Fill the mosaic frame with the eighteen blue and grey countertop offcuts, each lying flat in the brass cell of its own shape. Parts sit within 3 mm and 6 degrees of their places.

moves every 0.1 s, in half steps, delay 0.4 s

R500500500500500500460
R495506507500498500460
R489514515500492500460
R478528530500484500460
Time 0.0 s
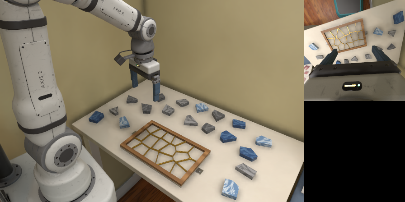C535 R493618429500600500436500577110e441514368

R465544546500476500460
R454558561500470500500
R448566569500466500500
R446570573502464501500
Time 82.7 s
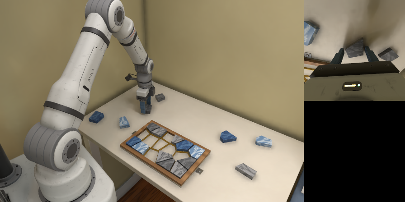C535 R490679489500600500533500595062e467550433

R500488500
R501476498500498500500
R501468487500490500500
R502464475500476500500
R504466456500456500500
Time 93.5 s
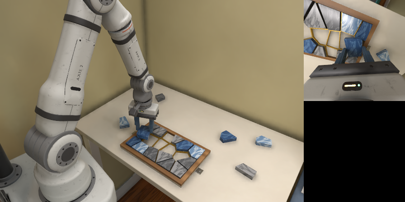C535 R492670437500600500406500535049e468528404

hold
hold
R500504500
R499510497
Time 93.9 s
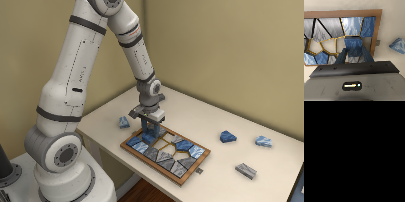C535 R497672433500600500419500559049e471529403

R499514497
R498516499
R500516500
R500514500
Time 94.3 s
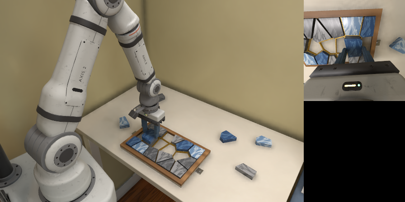C535 R497672434500600500420500560049e472530403

R500508500
R500504500500500500510
R500502500500500500505
hold
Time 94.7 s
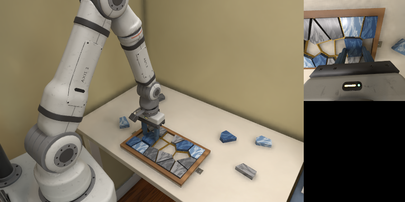C535 R497676433500600500420500559049e474532406

hold
R500498500
R500488500
R499478502
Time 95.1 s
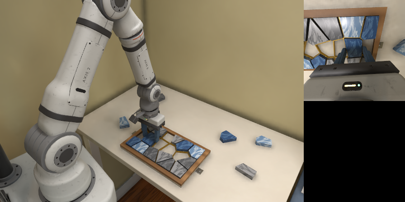C535 R497677433500600500420500559055e475533407

R501478513500496500500
R505482533500488500506
R509486563500478500500
R511488585500470500500
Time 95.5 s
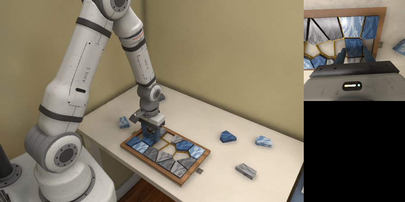C535 R497676433500600500420500559054e474532406

R513494604500462500500
R517498616500458500500
R517500621500458500500
R517500621502458501500
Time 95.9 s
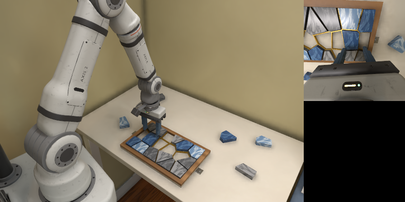C535 R498672441500600500415500552057e472531407

R517500621502458501500
R517500621500458500500
R515502620500456500500
R516504618502458501500
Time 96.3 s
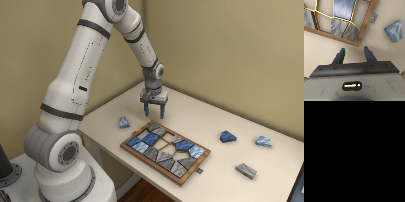C535 R501671465500600499403500524060e472539418

R515508609502462501500
R513510595503466499500
R509510569503476499500
R507508544503484499500
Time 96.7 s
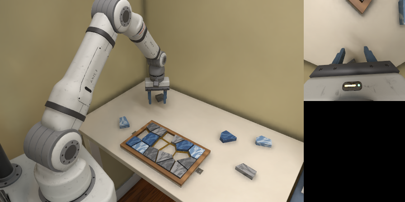C535 R504671492500600499400500492060e473551431

R504504521
R501500507500498500500
R500498500
hold
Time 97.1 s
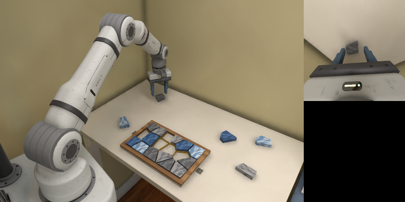C535 R507673512500600500406500467060e474566441

hold
R500506500
R500516500
R498520499
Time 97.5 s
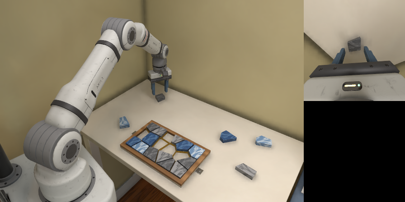C535 R507674515500600500407500464060e474569443

R498518499
R500514500
R500510500
hold
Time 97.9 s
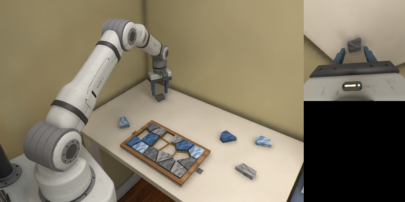C535 R507676515500600500407500464060e475569443

R501500498500500500460
R500500500500500500460
R500500500500500500460
R498500499500500500460
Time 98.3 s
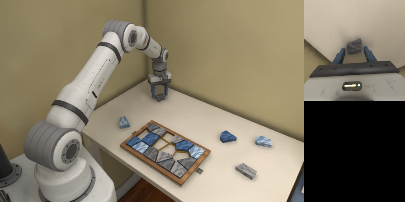C535 R507679515500600500407500464060e475571444

R500500500500500500460
R500500500500500500490
R500498500500500500490
R500488500500500500490
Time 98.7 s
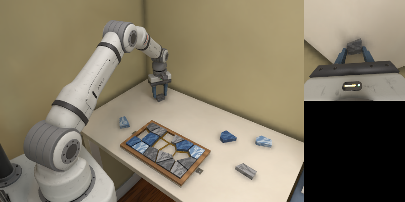C535 R507679515500600500407500464045e475571444

R499476497
R500468485500498500500
R503464469500494500500
R506466441500490500500
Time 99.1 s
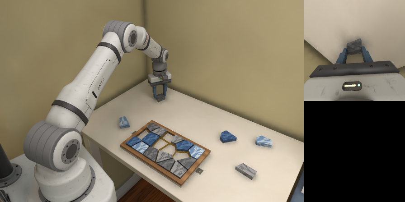C535 R507679515500600500407500464044e475571444

R508474416500486500500
R509484399500484500500
R509492390500482500500
R509496386500480500500
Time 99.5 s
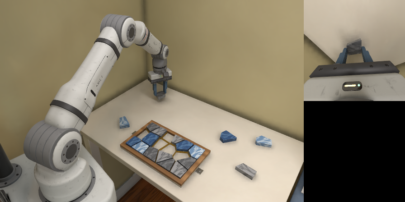C535 R508672511500600500408500461044e475565441

R509498384498480499500
R509498384498480499500
R509498384497480501500
R509500384499480502500
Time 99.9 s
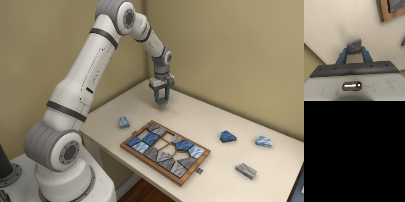C535 R510669488500600501414500449044e475551429

R510502387500480500500
R508504397498482499500
R507508409498484499500
R506508433500488500500
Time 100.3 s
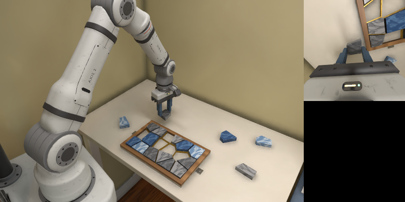C535 R512669463500600500423500437044e477540417

R503506458500494500500
R500502480
hold
R500500500
